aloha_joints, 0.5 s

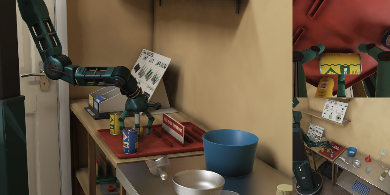R joints 78 16 77 33 -70 122, 224 -415 37, 0 0 -100, -91 42 0, 88, tips 0 -52 153, 45 26 152, -45 26 153. Torso joints 821. Base. Camera -1314 -1400 587, 83 51 -22, 52 -85 1
[1.368, 0.283, 1.343, 0.583, -1.220, 2.122, 0.59, 0.000, -0.052, 0.153, 0.045, 0.026, 0.152, -0.045, 0.026, 0.153, 0.821, 0.000, 0.000, 0.000]

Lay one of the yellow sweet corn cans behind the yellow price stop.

[1.363, 0.276, 1.351, 0.581, -1.219, 2.126, 0.50, 0.000, -0.044, 0.153, 0.039, 0.022, 0.152, -0.039, 0.022, 0.153, 0.821, 0.000, 0.000, 0.000]
